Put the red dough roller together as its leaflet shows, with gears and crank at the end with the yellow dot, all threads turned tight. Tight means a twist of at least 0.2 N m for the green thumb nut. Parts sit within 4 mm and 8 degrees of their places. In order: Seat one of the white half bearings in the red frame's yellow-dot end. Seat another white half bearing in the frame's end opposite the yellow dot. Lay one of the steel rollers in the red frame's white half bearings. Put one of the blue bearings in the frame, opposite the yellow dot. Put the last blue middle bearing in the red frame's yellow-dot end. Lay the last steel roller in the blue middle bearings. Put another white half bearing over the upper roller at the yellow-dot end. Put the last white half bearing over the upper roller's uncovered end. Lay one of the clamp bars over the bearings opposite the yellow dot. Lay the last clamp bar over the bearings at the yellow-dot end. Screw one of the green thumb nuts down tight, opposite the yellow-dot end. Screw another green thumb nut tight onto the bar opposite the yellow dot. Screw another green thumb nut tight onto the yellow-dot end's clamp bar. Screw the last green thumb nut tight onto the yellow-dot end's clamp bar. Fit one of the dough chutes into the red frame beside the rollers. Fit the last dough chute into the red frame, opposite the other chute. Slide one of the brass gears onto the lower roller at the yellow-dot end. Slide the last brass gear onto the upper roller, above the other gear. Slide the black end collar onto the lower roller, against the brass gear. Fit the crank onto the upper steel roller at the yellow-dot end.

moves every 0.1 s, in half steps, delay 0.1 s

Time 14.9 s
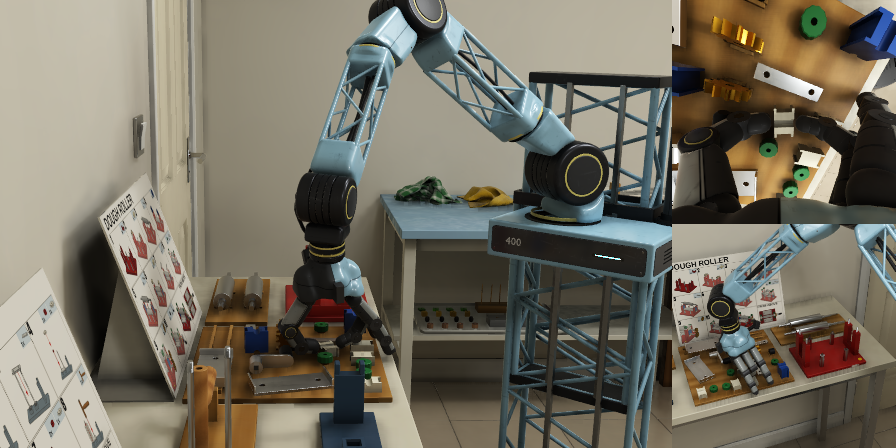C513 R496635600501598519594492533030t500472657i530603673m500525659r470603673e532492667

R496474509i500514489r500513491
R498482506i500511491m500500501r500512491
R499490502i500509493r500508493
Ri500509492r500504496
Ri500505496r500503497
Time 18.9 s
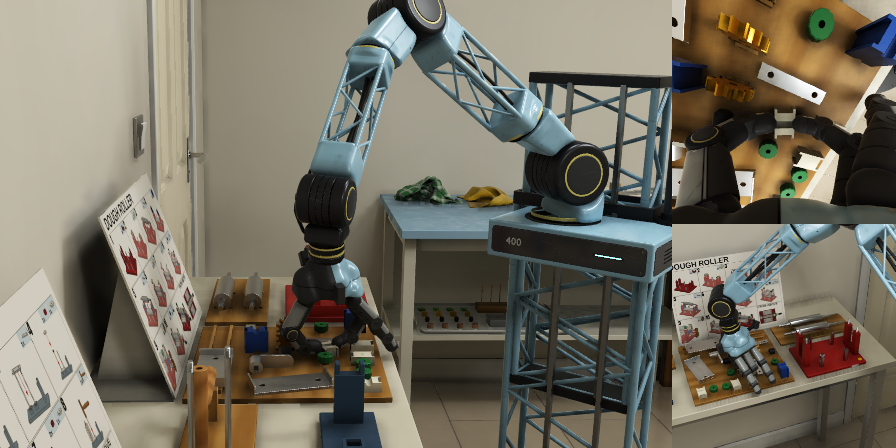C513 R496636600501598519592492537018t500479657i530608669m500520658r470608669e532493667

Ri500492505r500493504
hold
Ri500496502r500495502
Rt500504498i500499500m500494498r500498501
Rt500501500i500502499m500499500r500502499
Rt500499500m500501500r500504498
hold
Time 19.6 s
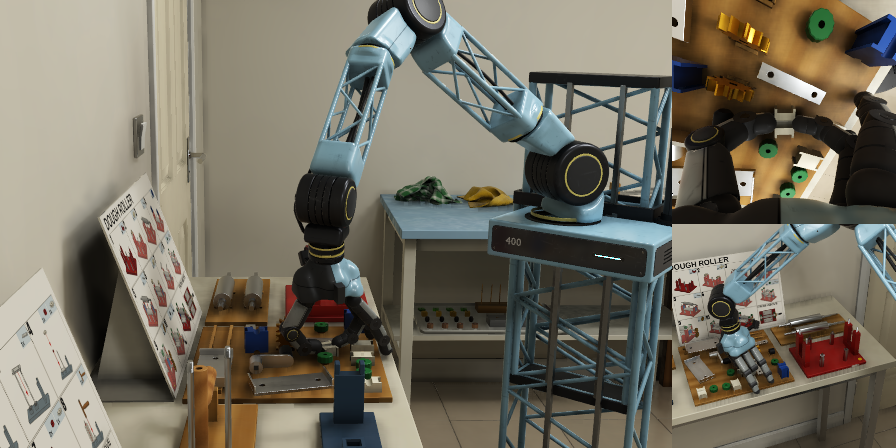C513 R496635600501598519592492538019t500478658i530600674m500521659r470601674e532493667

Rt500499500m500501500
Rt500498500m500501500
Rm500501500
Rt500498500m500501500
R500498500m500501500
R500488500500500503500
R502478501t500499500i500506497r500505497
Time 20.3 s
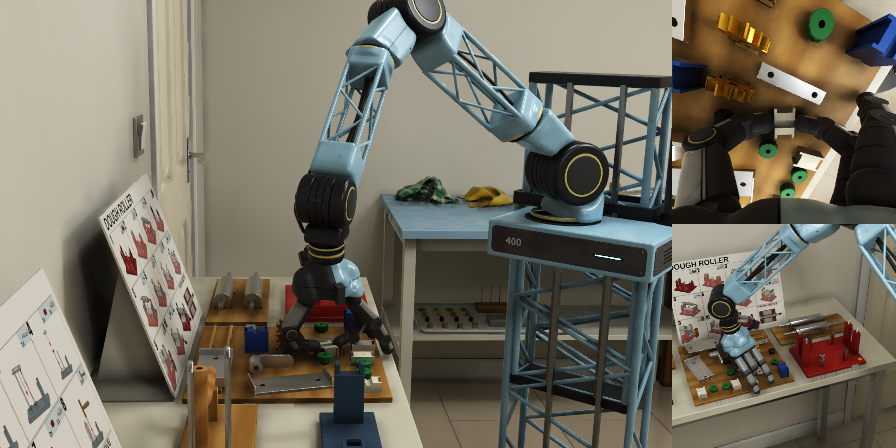C513 R496636600501598519592492537024t500476657i530601674m500523659r470603673e532493667

R502474501499500502500i500514491r500513492
R499476502i500517488m500500501r500516489
R499484502i500514489r500514490
R500492500t500499501i500510492r500509492
Ri500506495r500506495
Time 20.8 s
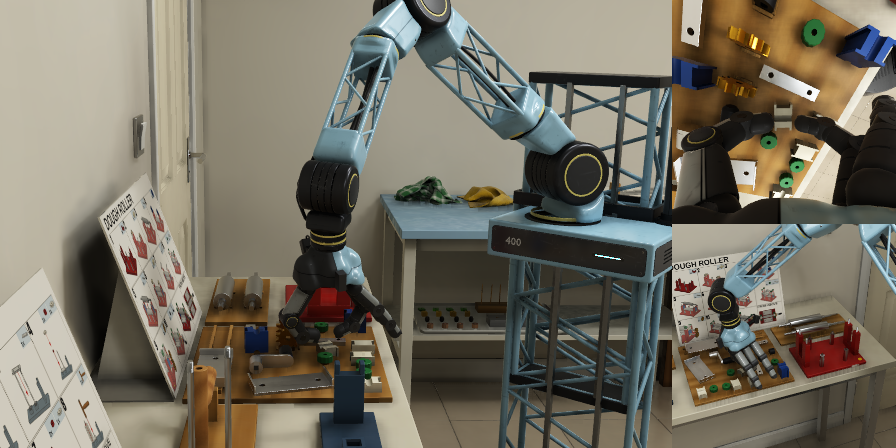C513 R496630600500598518592493537025t500475657i530618663m500523660r470618662e534489669

hold
Rr500505496
Ri500501499r500503497
hold
hold
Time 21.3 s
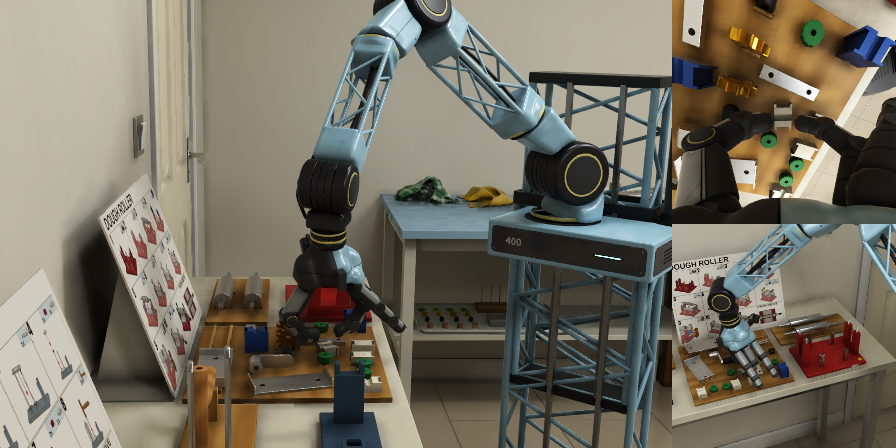C513 R496630600500598518592493537026t500474658i530624658m500523660r470624657e534489669

R501498498498500499500
R503498495496500495500
R503500492491498491500
R502500494488498489500
R502500494486498488500
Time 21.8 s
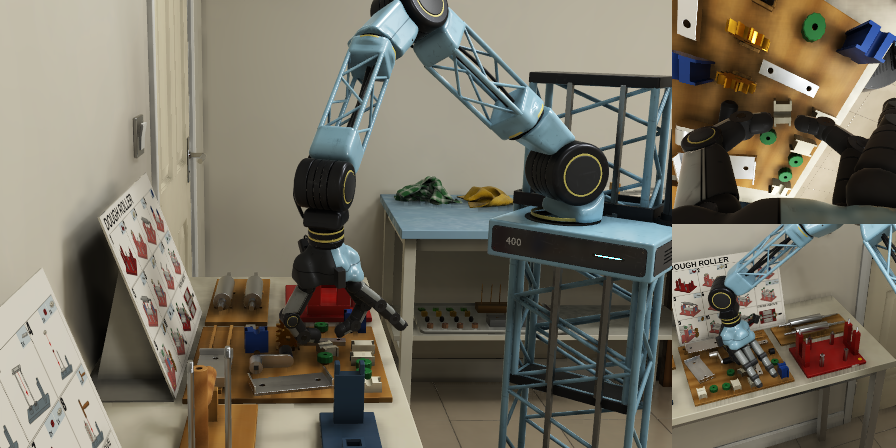C513 R497630599504599514592491539026t500474658i530624657m500523660r470625657e533490671

R502498494488498489500
R500500493490498490500
R501498496493498493500
R502500497
R502500497
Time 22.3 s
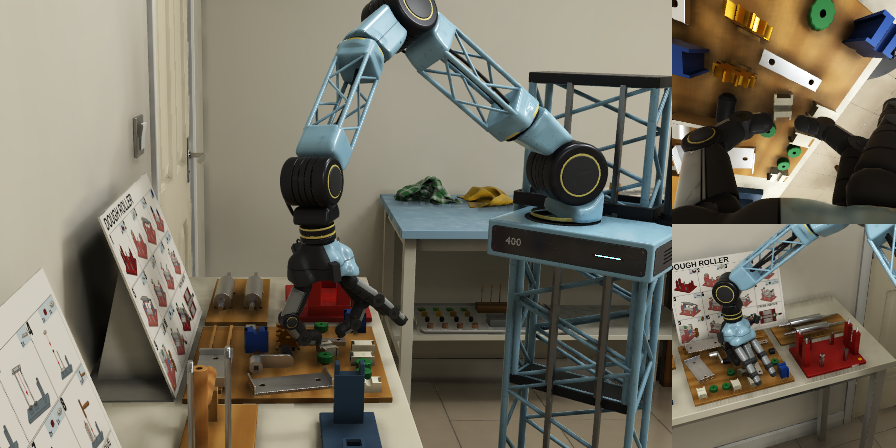C513 R497629597512599506590487541026t500474658i530624657m500523660r470625657e529492677

R501500498498500499500
R500500500
hold
hold
hold
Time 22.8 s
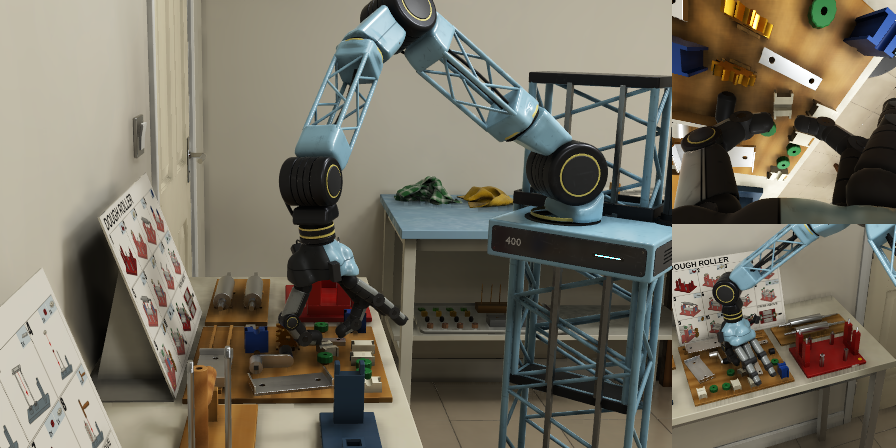C513 R497629597512599505590487541026t500474658i530624657m500523660r470625657e528493677

hold
R501510498
R502520497
R502526497501502498500
R501526498
R500522500
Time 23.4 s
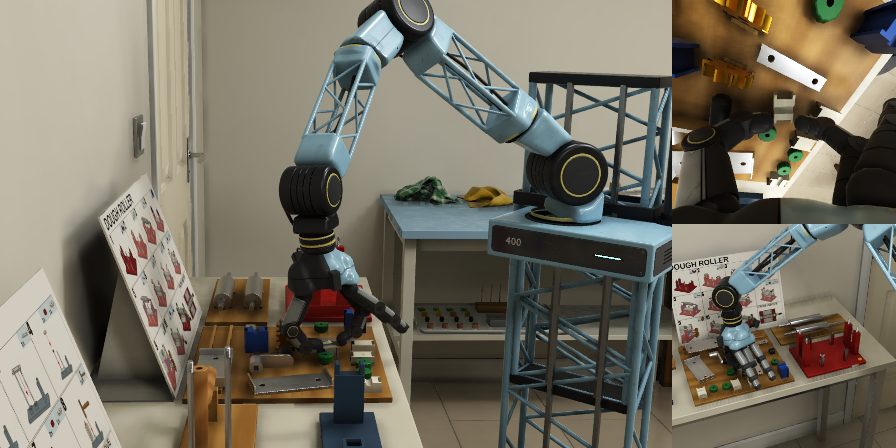C513 R498634596513599506590486541026t500474658i530624657m500523660r470625657e527495676

R500516500
hold
Rm500501500
Rt500501500m500499500
Rt500504500m500495500
hold
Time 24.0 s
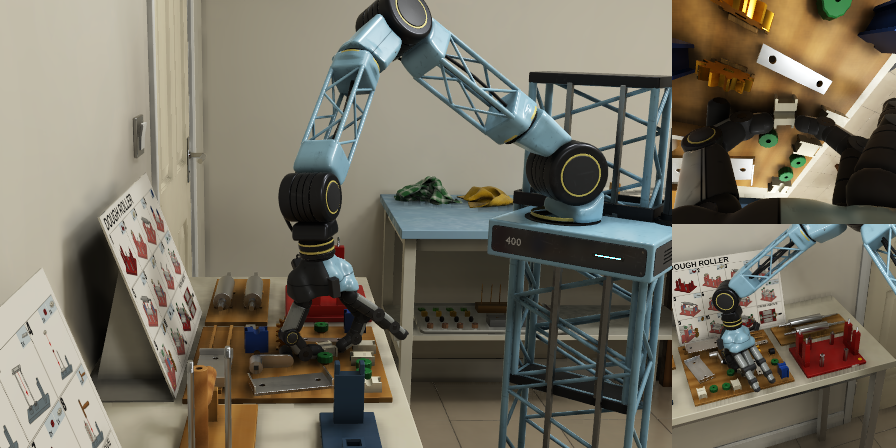C513 R497636596513599506590486540025t500475657i530624657m500523660r470625657e526496675

Rt500499500m500500501
Rt500501499i500498502m500496498r500498502
Rt500504498i500493506m500492495r500493506
Rt500506498m500489495r500493506
Ri500492506r500492506
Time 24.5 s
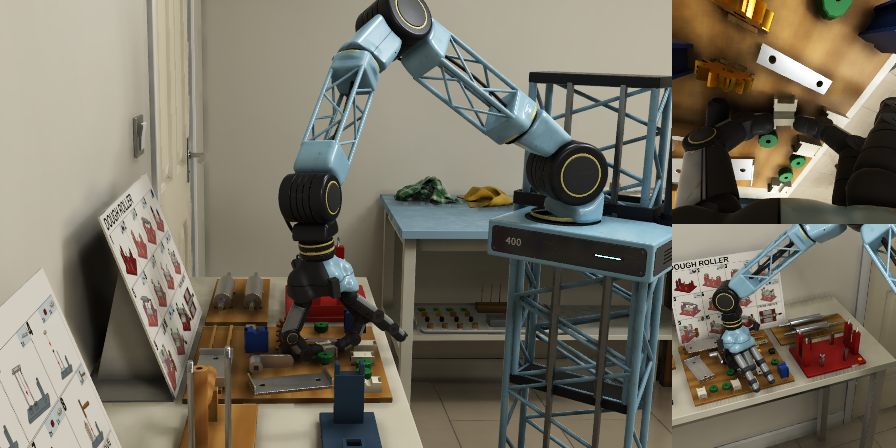C513 R497636596513599506590486540021t500476657i530621661m500521659r470621660e526496675

Rt500506498i500492506r500492506
Rt500507498i500492506m500490496r500492506
Ri500492505r500492505
Rt500505498i500495503m500492497r500495503
Rt500501499i500502499m500497499r500501499
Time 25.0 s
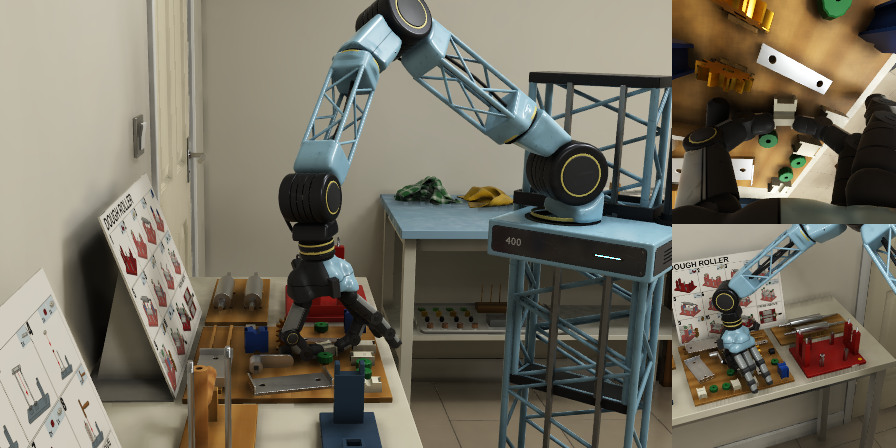C513 R497636596513599506590486540020t500477657i530608669m500520659r470609669e526496675

Rt500499500i500506496m500499500r500506496
Rt500499500m500501500
Rt500499500r500503498
Rt500498500
Rm500500499
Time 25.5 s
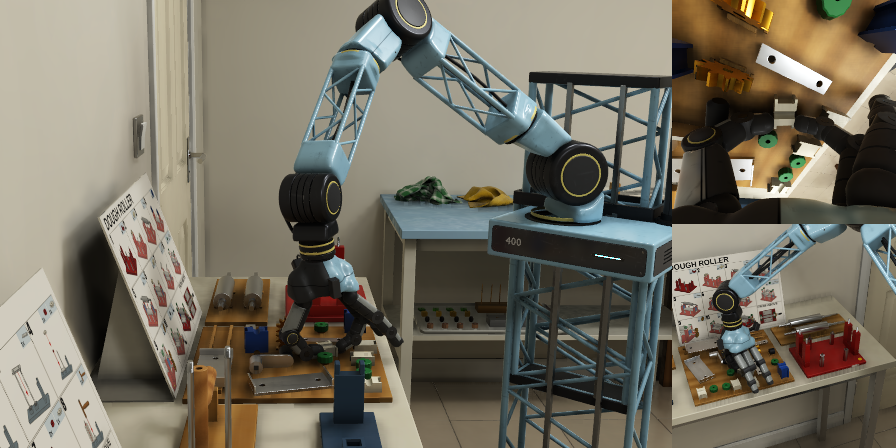C513 R498636596513599506590486540023t500476656i530613666m500522660r470613666e526496675

R500490500
R499476502t500498501
R499470502t500499501
R499472502
R499480502i500503498r500504497
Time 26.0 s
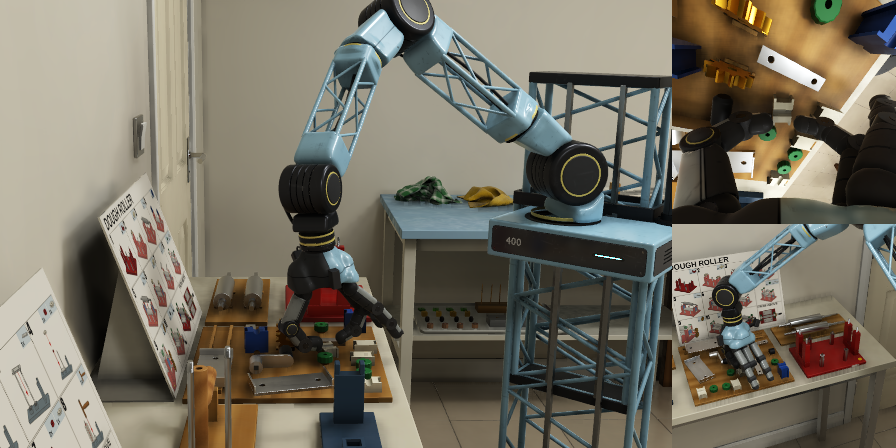C513 R497632596513599506590486541025t500474657i530614666m500522659r470613666e527494676

R499488502i500507495m500501501r500507494
Ri500508493r500509493
R500500500i500507494
Rr500505496
hold
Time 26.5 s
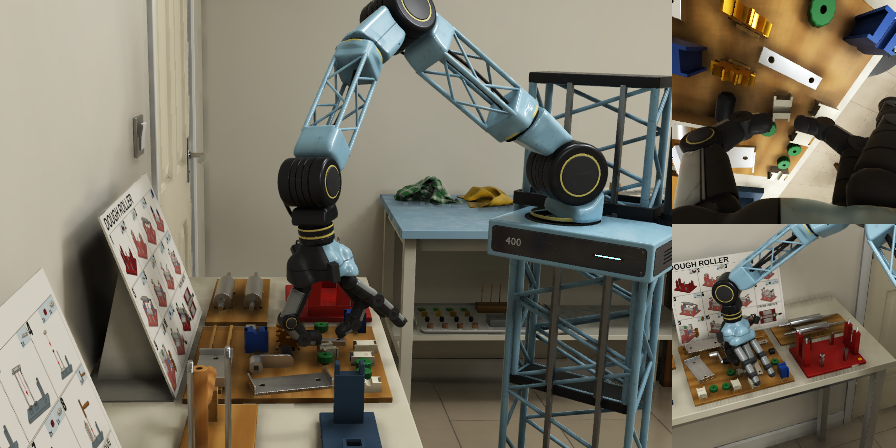C513 R497630596513599506590486541026t500474657i530622659m500523660r470623658e528493677

hold
R500490500t500500501i500501499
R500478500
R500468500m500501500
R500466500
R500468500
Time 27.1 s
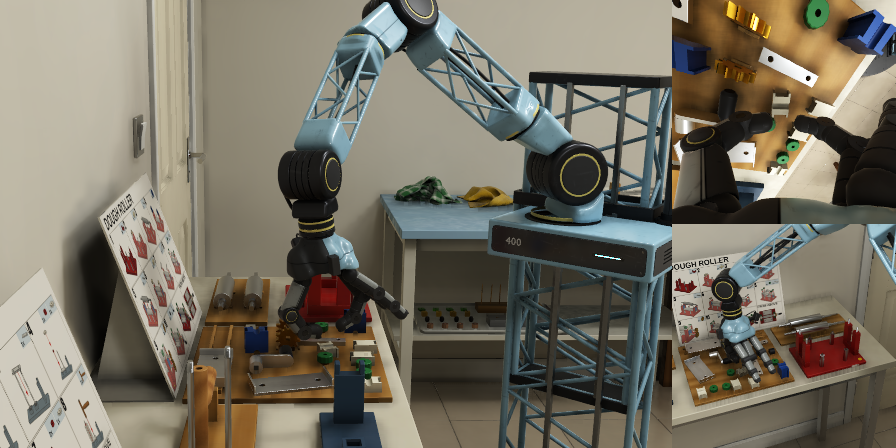C513 R497626596513599506590486540026t500474658i530625657m500523660r470624657e530491678

R500476500
R500488500
hold
hold
Rm500500501
Rt500493508m500508508
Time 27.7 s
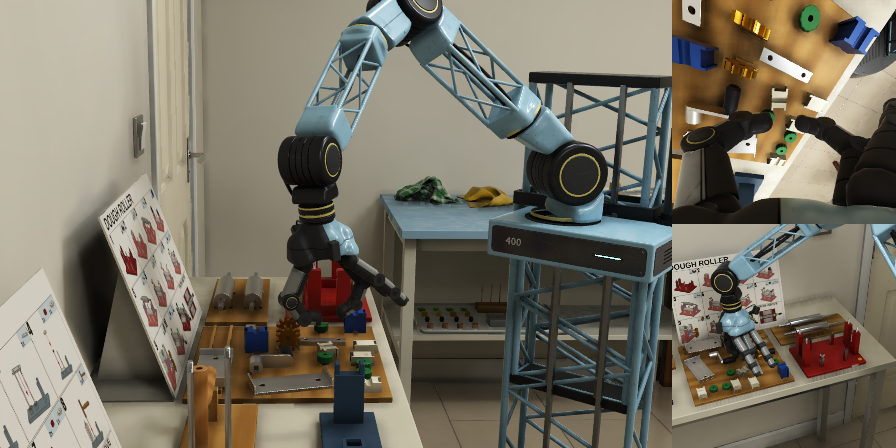C513 R497621597513599506590486541027t500474658i530625657m500524660r470624657e531489679

Rt500474518m500528518
Rt500450519m500551518
Rt500445511m500555509
Rt500461501
Rt500481497m500518497
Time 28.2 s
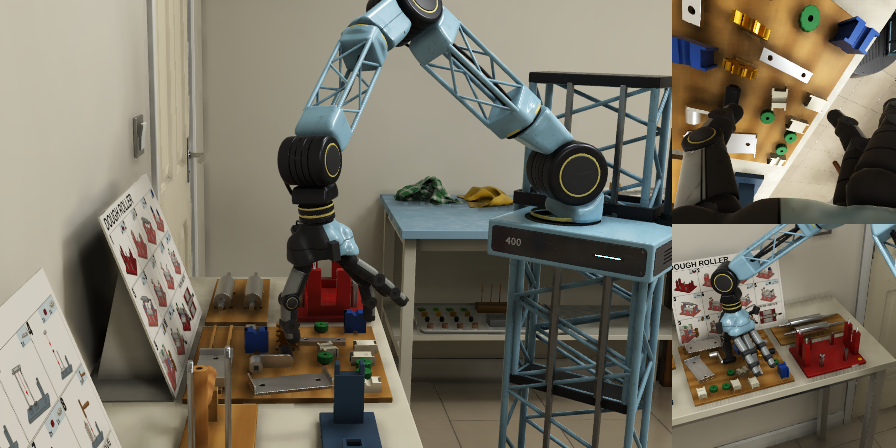C513 R497621597513599506590486541135t500422680i530625657m500580680r470624657e531489679

Rt500490497
hold
Rt500499499m500499500
R500500500502500501500t500505500m500495500
R500502500t500508500m500492500
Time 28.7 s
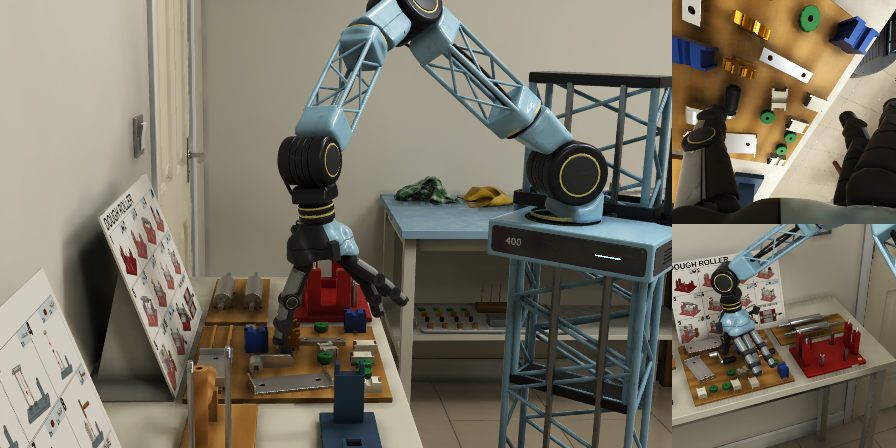C513 R497621597513599506590486541152t500409676i530625657m500589678r470624657e531489679

R500502500500500503500t500510499m500490499
R500502503500500503500t500510499m500490499
Rt500508499m500490499
R499502502503500502500t500507500m500490500
R499502502t500506500m500490500
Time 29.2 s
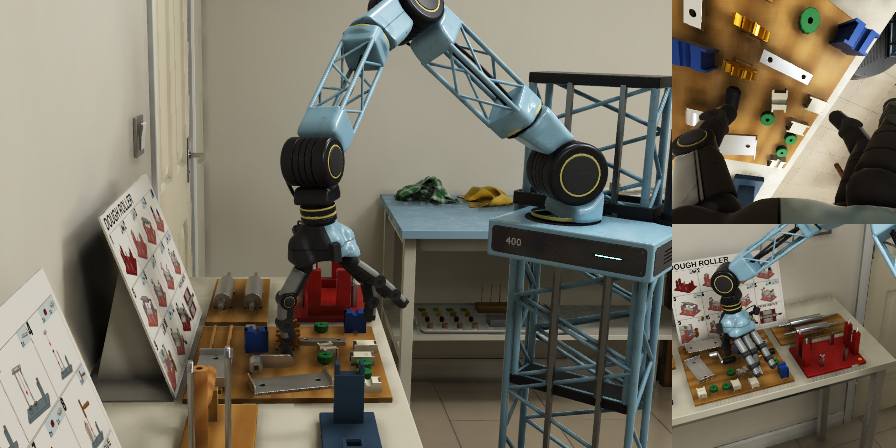C513 R497621597511599507591487540126t500423676i530625657m500573678r470624657e532488679

R500502500502500504500t500507500m500489501
R500502503502500504500t500507499m500489500
R500502503504502505500t500508499m500489500
R499502502504502505500t500508500m500489500
R499500502504500505500t500508500m500488500
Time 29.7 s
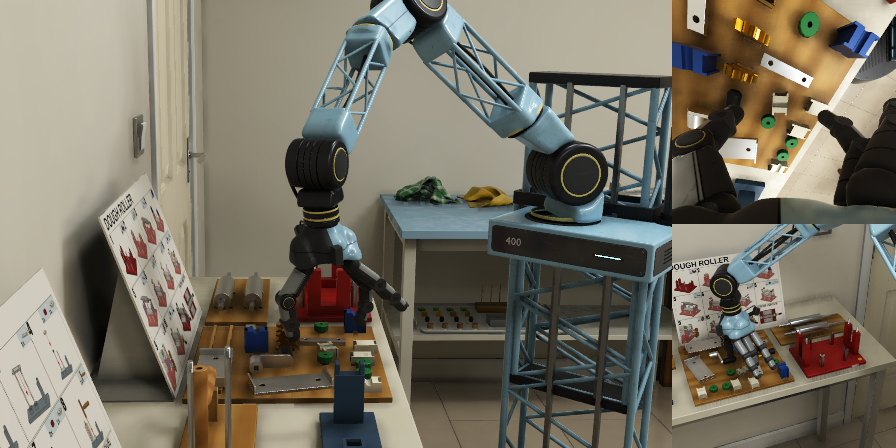C513 R497622597508599510591489539100t500433676i530625657m500556678r470624657e533488677

R500502500t500509500m500488500
R500502500504500505500t500509500m500488500
R499502502504502505500t500509500m500489500
R500502503505502506500t500509500m500489500
R500504503505500506500t500509500m500488500
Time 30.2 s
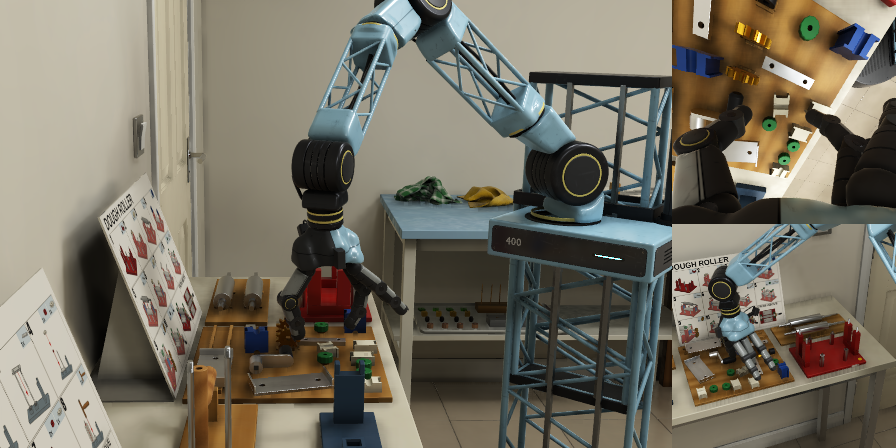C513 R497622598504599512592491538071t500445676i530625657m500539678r470624657e535486674

R502504501505500506500t500510500m500489500
R500502503504500505500t500511500m500495500
R499502504504500505500t500512500m500496500
R499502502505500506500t500512500
R500502500505502506500t500512500
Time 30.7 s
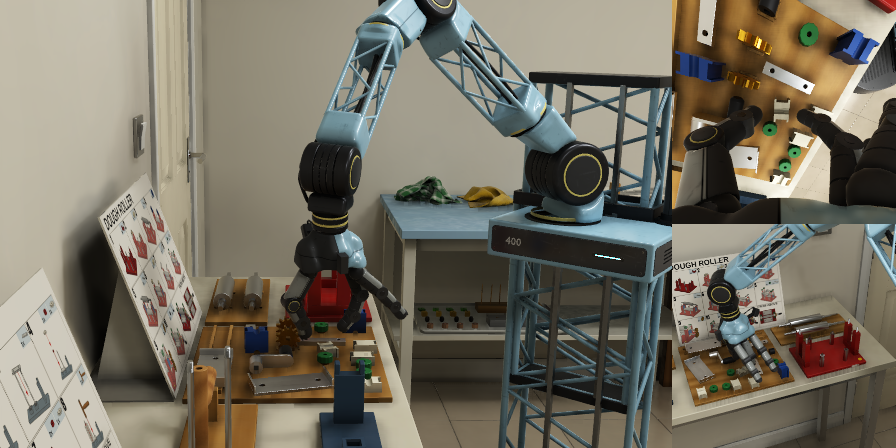C513 R496623599499599517592494538044t500460676i530625657m500528678r470624657e537486671

R500502500504502505500t500501499m500497499
R499502504504500505500t500504499i500496503m500491498r500497503
Rt500503500i500501500m500501500r500501500
R500502500502500504500i500501499m500503501
R499502502504500505500t500504500
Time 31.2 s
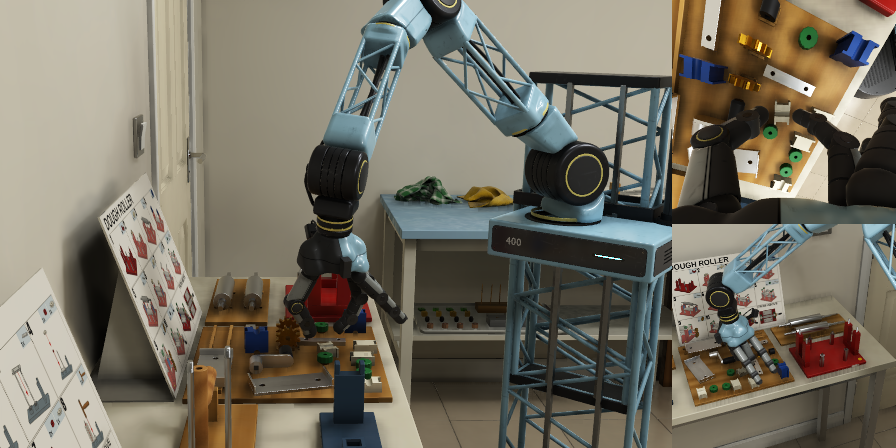C513 R496624599495598520593497538031t500467675i530622659m500522677r470624658e539485668

R500502500505500503500t500502499i500500501m500496499r500499500
R500500500503500502500t500501500i500501500m500501500r500501499
R499502502t500501500r500503498
R500502503500500503500r500505496
R502502501502500504500r500502498
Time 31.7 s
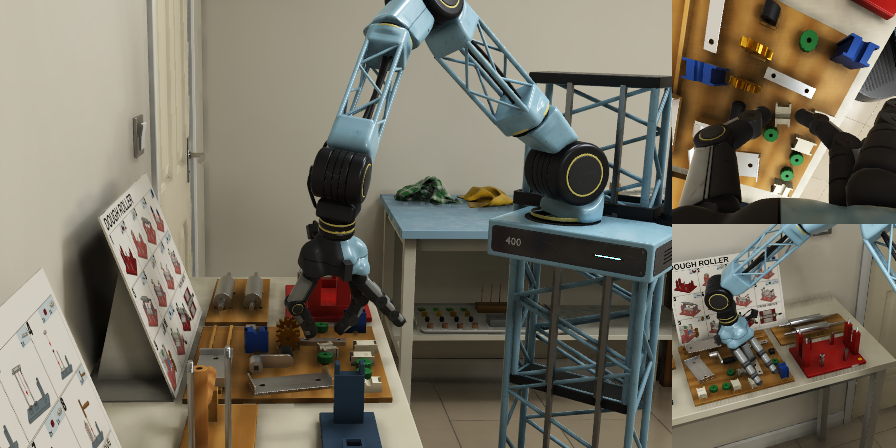C513 R496624599493597522593498537032t500470675i530624657m500526678r470624658e540485666

R500500500
hold
R499500502502500501500r500502498
hold
R500502500
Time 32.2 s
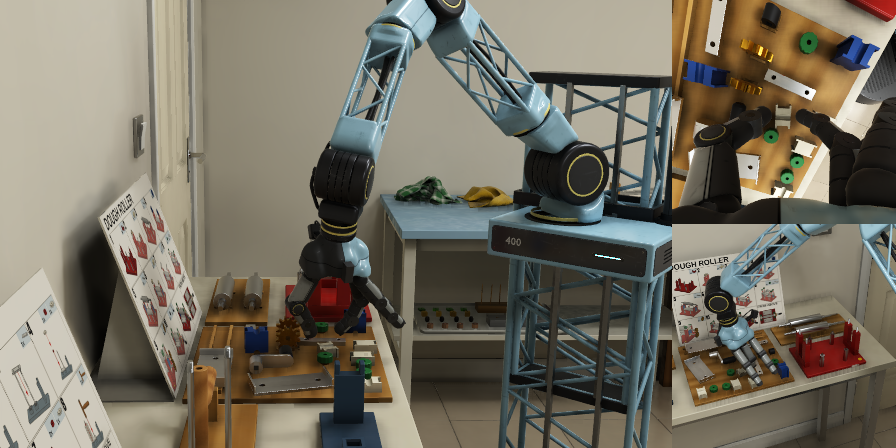C513 R496625600491597524593500537032t500471675i530623658m500526678r470622659e540485665

hold
hold
R500500500
R500500503502500501500
R500502503
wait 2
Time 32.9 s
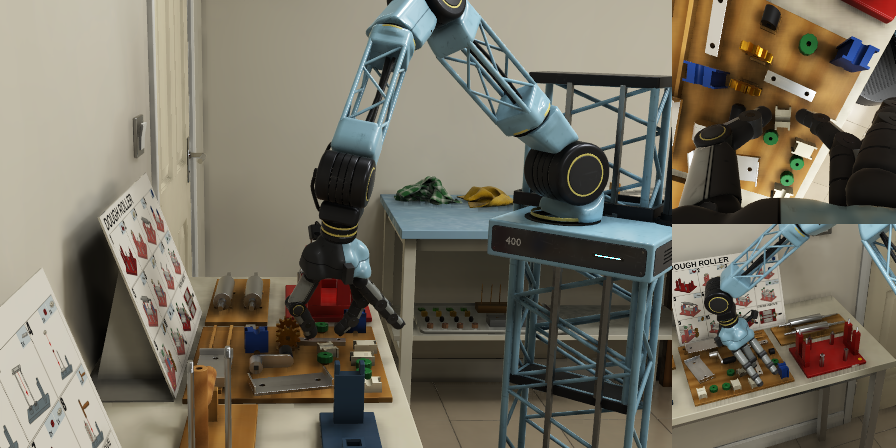C513 R496625600490597524593500537032t500471675i530623658m500526678r470622659e540485664

hold
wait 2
R501508498
R501518498498502499500
R501524498
R500524500
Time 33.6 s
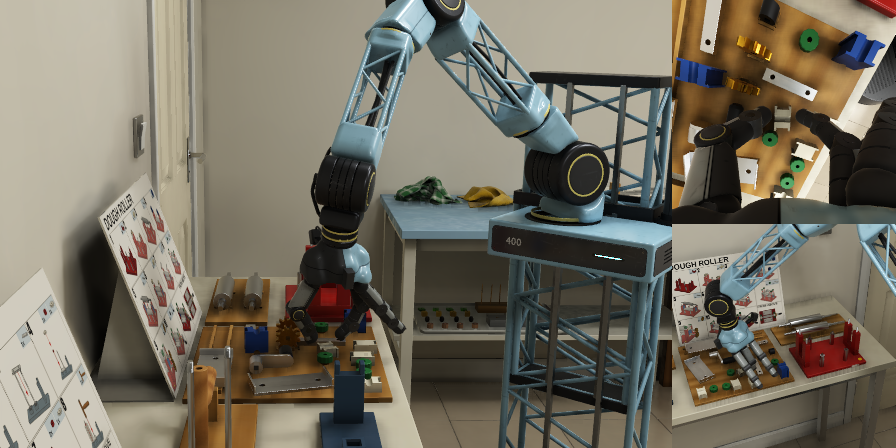C513 R496628600491597524593500537032t500471675i530623658m500526678r470622659e540486664

R501520498
R500516500
hold
R500502500
Rt500500501
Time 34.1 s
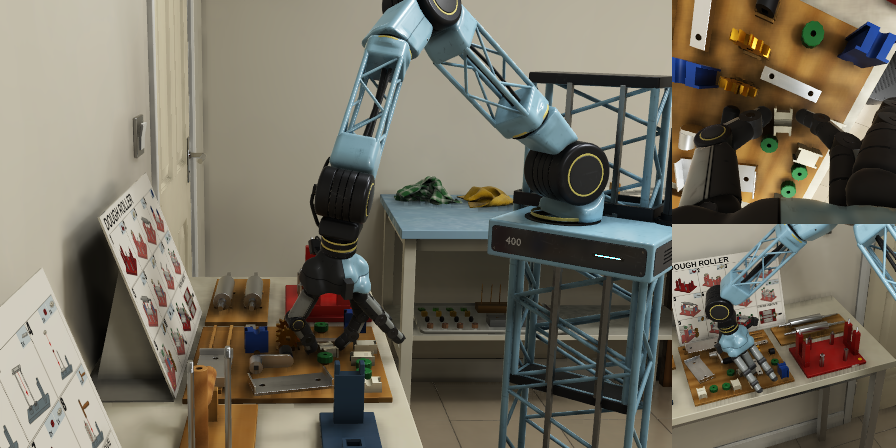C513 R496631600491597524593500536032t500471675i530623658m500526678r470622659e538488662

Rt500502500m500497500r500502498
Rt500504500m500496500
Rt500504500m500495500
Rt500504500m500495500
Rt500504500m500495500
Rt500504500m500495500
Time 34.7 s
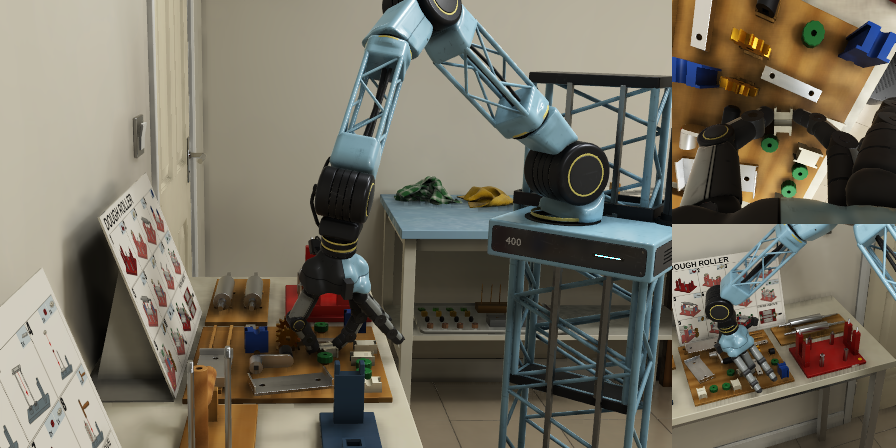C513 R496631599491597524593500536024t500474676i530623658m500521678r470621660e538488662

Rt500502500i500501499m500497499
Rt500506498i500499501m500491496r500500499
Rt500510496i500495504m500485493r500496503
Rt500511496i500491507m500484494r500493505
Rt500512496i500492507m500484494r500494504
Ri500492506r500496502
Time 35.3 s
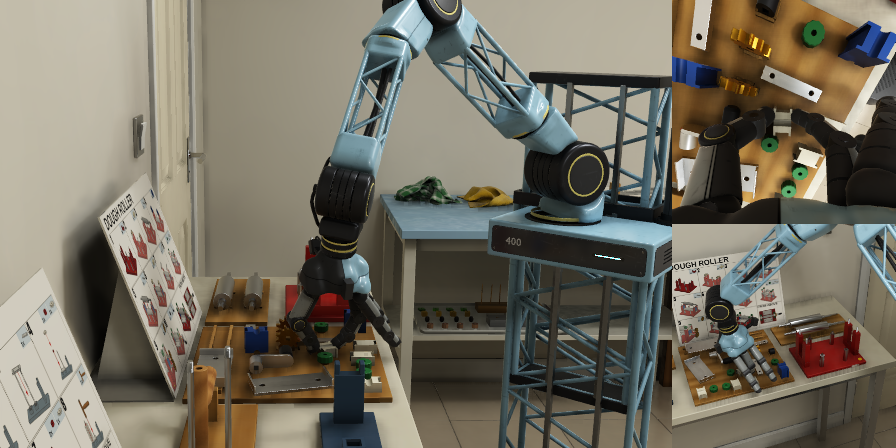C513 R496631599491597524593500536020t500476675i530618663m500519677r470613666e538488662

Ri500492505
Ri500495504r500502499
hold
R502492501
R502478501
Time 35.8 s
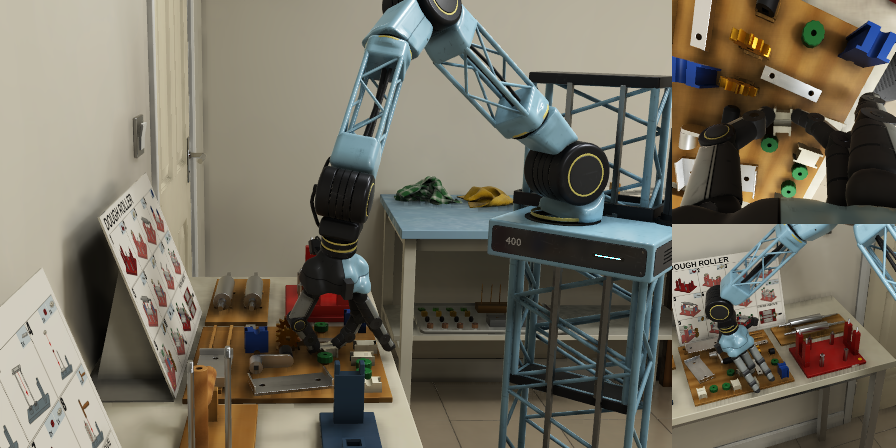C513 R496631599491597524593500536020t500476675i530605672m500519677r470605672e538488662

R500454500t500509497i500502498m500486495
R500432500t500505499m500492498r500499500
R499416504500502500500t500504499m500493498r500500499
R501410513500506500500t500505499i500505497e529460535
R498414530500516500500t500507498m500490497
